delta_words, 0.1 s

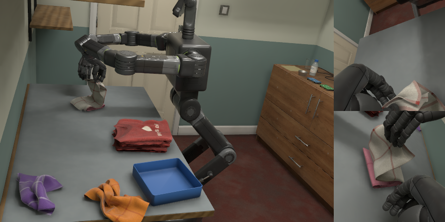R -364 696 1932, 0 100 -6, 6 -6 -100, 20, tips 15 30 125, 21 64 125, 4 64 125, -12 65 122, -27 67 110. L -287 652 1771, -9 99 -9, -70 -12 -70, 1, tips 17 -42 122, 21 -59 125, 4 -58 124, -12 -54 122, -27 -57 109. Base. Camera 784, 5 40 92, 99 -13 0

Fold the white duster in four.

R right 0 close 1t500500500i500500500m500500500r500500500l500500500 L left 12 down 5 near 13 tipnear 1 tipleft 1 close 1t499488495i499509497m500503499r500500500l500499500 B500500500
